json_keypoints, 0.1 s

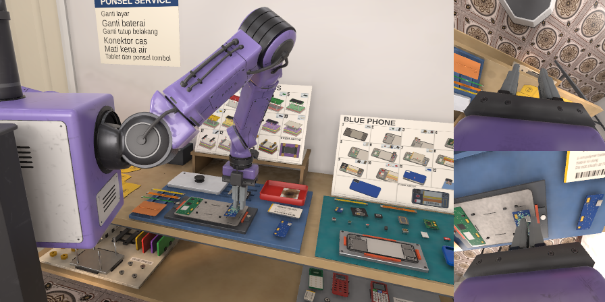R 370 -421 65, 0 1 -100, -30 -95 -1, 9. L 326 73 141, 0 0 -100, 0 100 0, 40. Camera -515 -399 527, 95 2 -32, 2 -100 1
{"right": {"points": [369.5, -421.8, 184.6, 374.3, -407.3, 64.7, 365.7, -434.7, 64.4]}, "left": {"points": [326.0, 73.3, 261.2, 326.0, 103.1, 141.1, 326.1, 42.8, 141.2]}}

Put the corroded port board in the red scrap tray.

{"right": {"points": [393.4, -438.7, 189.4, 396.6, -428.3, 69.5, 390.7, -447.4, 69.3]}, "left": {"points": [327.1, 72.9, 260.8, 327.0, 102.9, 140.7, 327.1, 42.6, 140.8]}}
